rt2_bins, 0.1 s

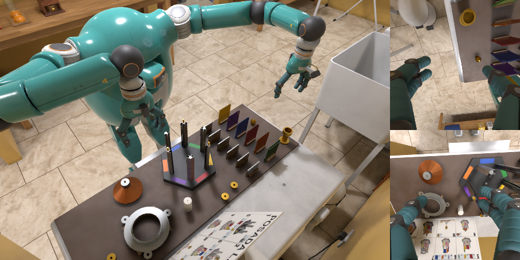R 388 -165 241, 0 1 -100, 0 100 1, 83, tips 0 -54 146, 12 46 147, -12 46 147. L 515 376 197, -2 0 -100, -25 -97 0, 83, tips 0 54 146, 12 -46 147, -12 -46 147. Base. Camera 847 -362 777, -51 44 -74, 65 76 0

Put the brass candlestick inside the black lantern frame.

0 130 109 123 128 128 128 121 128 130 128 128 124 128 128 124 128 139 120 114 127 128 121 121 128 126 128 128 131 128 128 131 128 128 128 128
